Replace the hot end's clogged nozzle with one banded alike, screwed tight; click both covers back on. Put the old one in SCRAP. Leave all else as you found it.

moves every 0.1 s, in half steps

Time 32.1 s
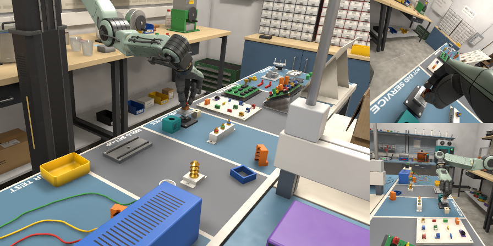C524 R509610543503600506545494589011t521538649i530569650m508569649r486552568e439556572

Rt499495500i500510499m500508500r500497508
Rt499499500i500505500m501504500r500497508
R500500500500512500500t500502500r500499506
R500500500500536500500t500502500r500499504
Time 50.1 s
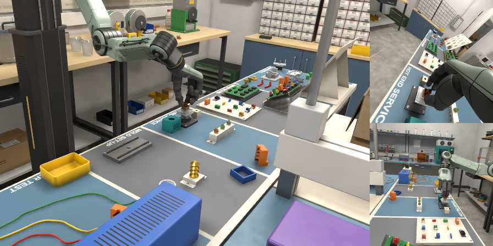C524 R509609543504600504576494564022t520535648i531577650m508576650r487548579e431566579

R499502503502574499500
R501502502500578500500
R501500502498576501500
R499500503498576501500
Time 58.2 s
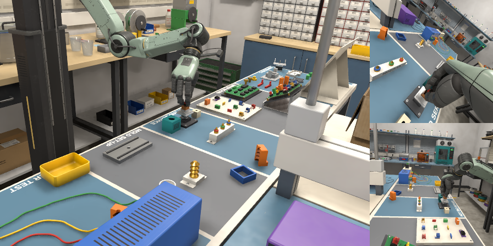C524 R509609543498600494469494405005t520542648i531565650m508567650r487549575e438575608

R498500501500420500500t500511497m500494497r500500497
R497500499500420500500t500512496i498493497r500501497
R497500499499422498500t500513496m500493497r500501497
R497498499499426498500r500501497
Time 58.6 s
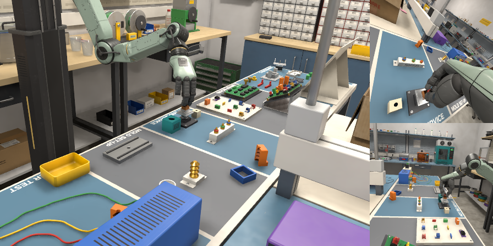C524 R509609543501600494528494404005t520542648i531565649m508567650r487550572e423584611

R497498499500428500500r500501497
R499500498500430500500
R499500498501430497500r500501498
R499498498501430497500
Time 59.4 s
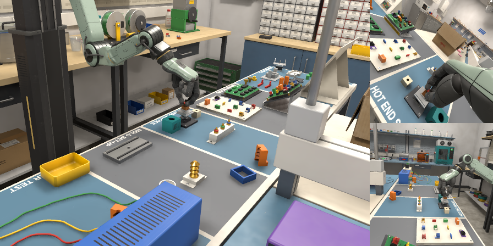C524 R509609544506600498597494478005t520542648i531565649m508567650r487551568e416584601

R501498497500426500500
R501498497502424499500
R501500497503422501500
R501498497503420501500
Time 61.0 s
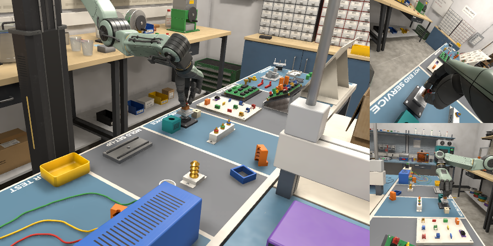C524 R509609543502600505545494589015t520537649i531570650m508572650r487551568e439556572

Rt499498500i500506500m500505500r500499506
R500500500500504500500t499501500r500499507
R500500500500526500500m500499500r500499506
R500500500500550500500r500499505
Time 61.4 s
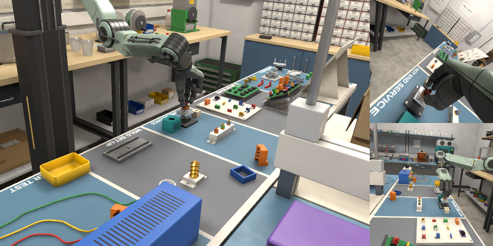C524 R509609543503600505552494585022t519535649i531577650m508577650r487549577e437558574

R499500503500560500500
R499500503499566498500
R499502503499572498500
R499502503500576500500
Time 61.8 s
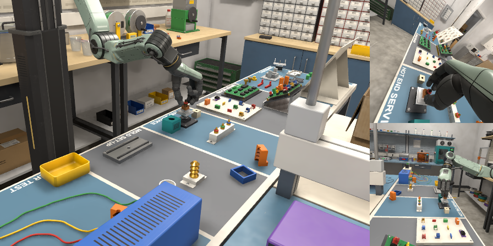C524 R509609543505600503587494549021t519536649i531577650m508576650r487549579e426573584

R499500503500578500500
R501500502499578498500
R501500502499576498500
R501500502500572500500
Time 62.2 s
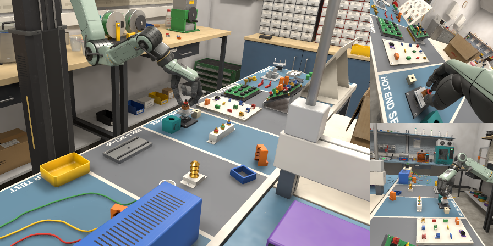C524 R509609543506600500599494492021t519536649i531577650m508576650r487549579e417582598

R501502502498568501500
R501502502498566501500
R501502502498566501500
R501502502499568503500
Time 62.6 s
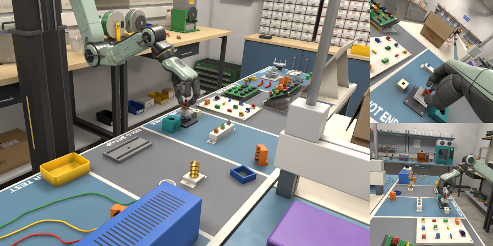C524 R509609543506600497582494443021t519536649i531577650m508576650r487549579e415586607

R503502501499568503500t500502500i500499500m500498500
R503502501498568501500t500505500i500496500m500495500
R503502501498568501500i500496500m500495500
R503500501501570502500t500505500i500495500m500494500
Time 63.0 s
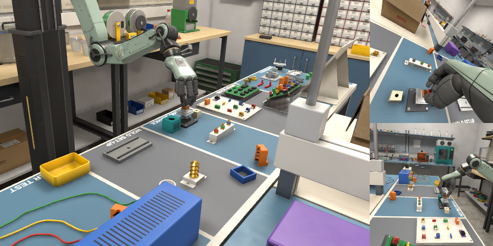C524 R509609543504600495543493410014t519539649i531574650m508572650r487549579e419585611

R502500499501574502500t500504500i500495500m500494500
R502502499500578504500t500499500i500495500m500494500
R504502500500582504500i500495500m500494500
R504500500501584502500i500495500m500499499
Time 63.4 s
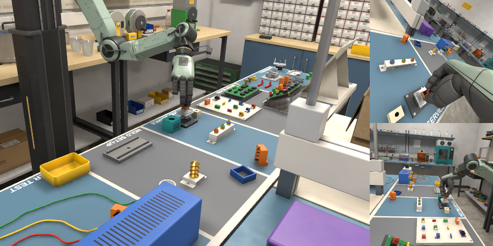C524 R509609543500600494485494401009t519539649i531568650m509567651r487549579e433579609

R503500501501580502500i500495500
R501500502501548504500t501504499i499499499m499496498
R501498502501508504500t501509498i499499499m499493498r500500499
R499498503501466502500t502513496i499497498m499490497r500500496
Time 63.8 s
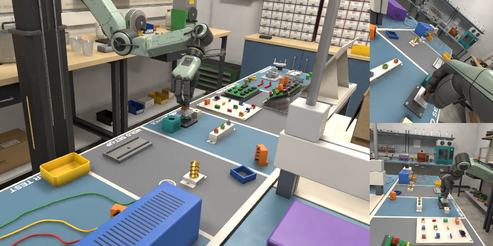C524 R509609543497600494452494413007t519539649i531565650m508567651r487549579e443571607

R499498503501434502500t501511497m500492497
R499500503500422500500r500500496
R498500501500420500500t498511497i498494498r500500497
R500500500500420500500t498513496m499492496r500500497
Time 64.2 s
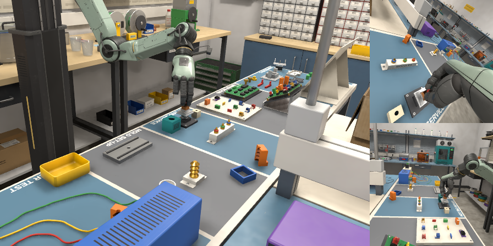C524 R509609543500600494504494400005t521541648i531566650m509565651r487549574e429581610

R500500500500422500500r500501497
R498500501501426497500r500501497
R498500501501430497500r500501497
R498500501500432500500
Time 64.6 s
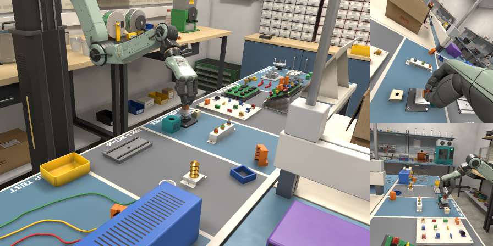C524 R509609543503600495558494418005t520541648i530566650m508565651r487550571e418586610

R500500500500432500500t498513496r500501497
R499500498502430499500
R497500499502430499500
R499500498502432499500
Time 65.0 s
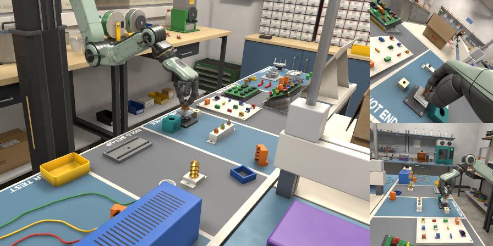C524 R509609543505600497591494459005t520541648i530566650m508565651r487551568e415585604

R499500498502432499500
R499500498502428499500
R499500498503426501500t497513496r500501500
R499500498503424501500
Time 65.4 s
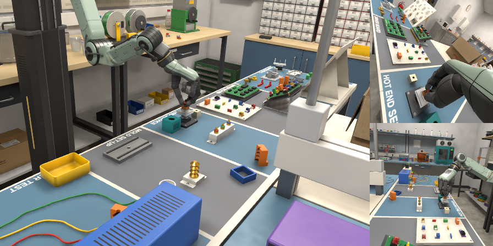C524 R509609543506600500599494512005t520541648i530566650m508565651r487551568e419580594

R499500498503422501500
R501498497503422501500
R501498497503426501500
R501498497501432502500
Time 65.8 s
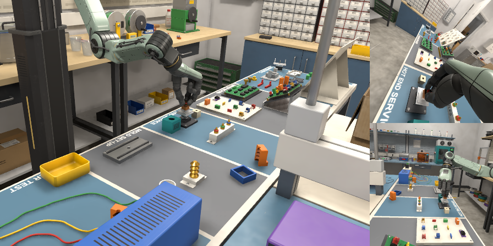C524 R509609543505600504576494564005t519541648i530565650m508565650r487552568e429568580

R501498497501434502500
R501498497501446502500t498507498i500497499m500496498
R502498499501468502500t500501500i500499500m500499500
R500498500501486502500t500499500i500501500m500501500
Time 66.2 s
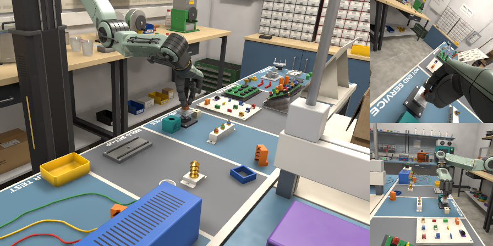C524 R509609543503600505547494588006t520540649i531566650m508566651r487552568e438557573

hold
R500500500t499499499i499501499m500501499
hold
Rt499495500i499504500m500505500
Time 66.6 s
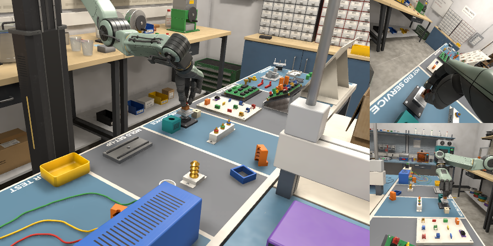C524 R509609543503600506545494589010t520539648i530568650m508567650r487552568e439556572

Rt500493500i500509500m500511499r500498505
Rt500495500i500510500r500497508
Rt500499500i501505500m500505499r500497508
R500500500500514500500t500502500r500499506
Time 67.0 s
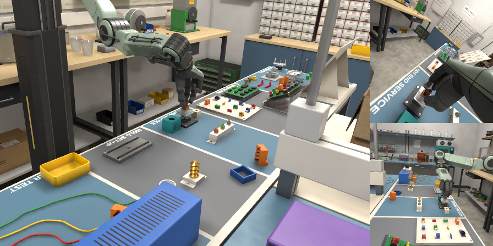C524 R509609543502600506545494589025t519533648i530577650m508577649r487549575e439556572

R500500500500540500500t500503500r500500504
R498502501500556500500r500500503
R496500501499562498500
R499500503499568498500
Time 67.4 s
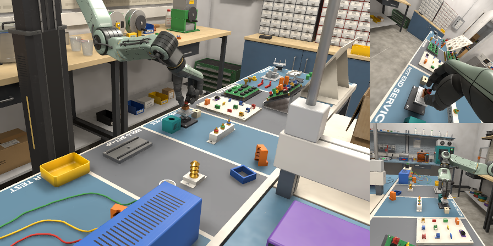C524 R509609543504600504575494566022t519536648i531577650m508577649r487548579e430567579

R499502503500574500500
R501502502500578500500
R501500502500578500500
R499500503500576500500
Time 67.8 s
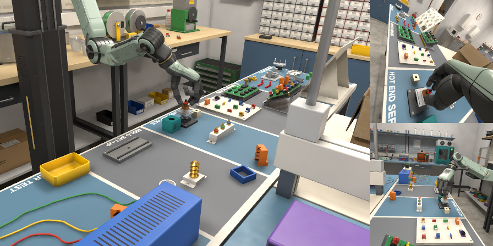C524 R509609543506600501599494513021t519536648i531577650m508577649r487548579e420579592

R499500503497574499500
R501502502498572501500
R503502501500570500500
R503502501498568501500
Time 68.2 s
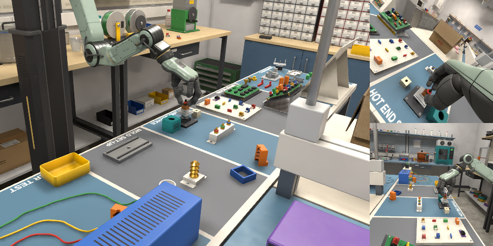C524 R509609543506600499591494459021t519536648i531577650m508577649r487548579e415585604

R501502502498568501500
R501500502498568501500t500499500m500501500
R503502501499568503500t500502500i500497500m500497500
R503502501499568503500t500503500i500496500
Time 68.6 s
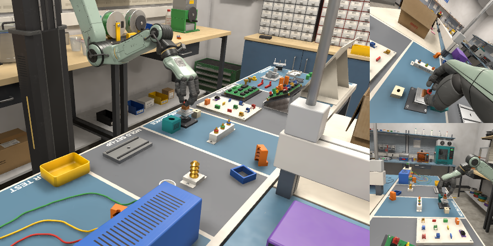C524 R509609543504600495559494419021t519536648i531576650m508577649r487548579e417586610

R503502501499568503500i500496500m500496500
R503500501501572502500t500503500i500496500m500496500
R503502501501578502500t500503500i500496500m500496500
R502500499500580504500i500495500m500496500
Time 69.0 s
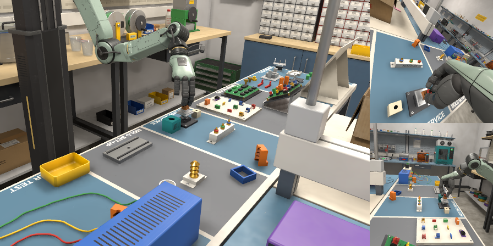C524 R509609543502600494507494400012t519539648i531571650m508572649r487548579e427582610

R502500499500582504500t500498500i500495500m500496500
R503500501501584502500i500495500m500496500
R503500501501564502500i500495500m500496500
R500498500501526504500t500501500i500499500m500501500
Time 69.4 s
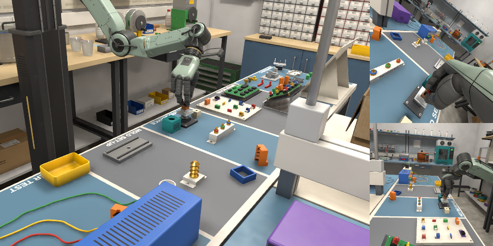C524 R509609543498600494452494412010t519538648i531566650m508568650r487548579e443572607

R499498503501482504500t501507499i499498499m500498499r500500499
R499500503501444502500t501512498i498496498m500496498r500500496
R499500503500424500500t501512497m500495498
R498500501500420500500t500511496i499494497m500494497r500500496
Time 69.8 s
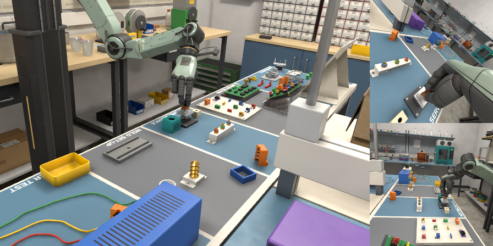C524 R509609543499600494483494402006t520542648i530566650m508568650r487548576e434578609

R497500499500420500500r500500497
R497500499500422500500r500500497
R497498499499424498500r500501497
R497498499499426498500r500501497
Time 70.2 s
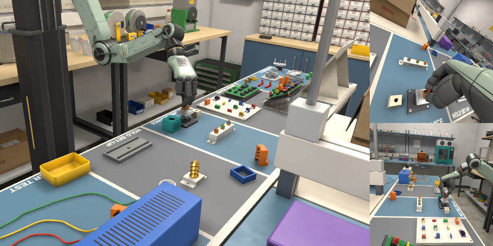C524 R509609543502600495547494412005t520541648i531565649m508567649r487549572e418585610

R497498499500428500500
R499498498500430500500r500501497
R499498498501432497500
R499498498501432497500
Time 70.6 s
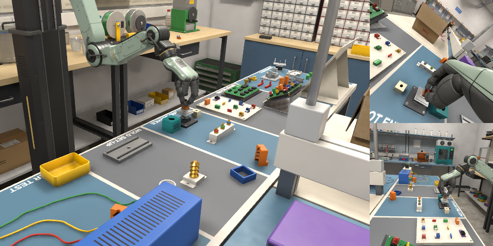C524 R509609544504600496581494442005t520541648i531565649m508567649r487550569e415586607

R499498498502430499500r500502498
R499498498502430499500
R499500498502430499500
R499498498500426500500
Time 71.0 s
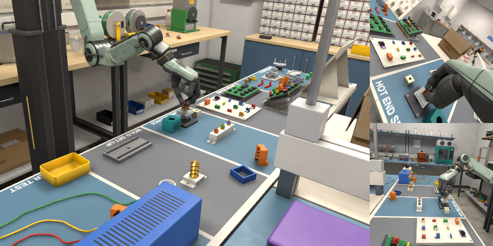C524 R509609544506600499600494498005t520541648i531565649m508567649r487552567e418581595

R501498497500422500500
R501498497502422499500
R500498496503422501500
R501498497503422501500
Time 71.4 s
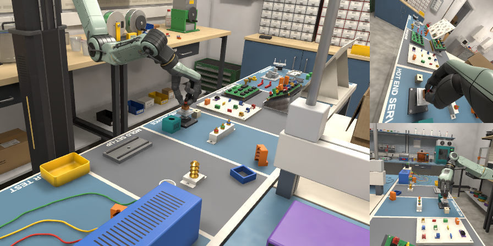C524 R509609543505600502588494548005t520541648i531565649m508567649r487552567e425573585

R501498497502428499500
R501498497502432499500t498511497i498496499m499495498
R502498499500438500500t499508498i499497499m499496498
R502498499501458502500t500503499i500499499m500499499
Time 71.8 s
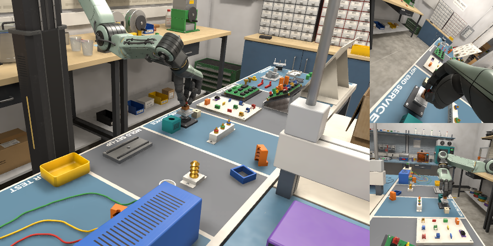C524 R509609543504600505553494585006t520542648i531566650m508567649r487552567e436559574

R502498499501480502500t500499500i500499499m501500500
Ri500500499m501501500
R500498500500498500500t500499500i499500500m500501500
Rt500499500i500501500m500502500
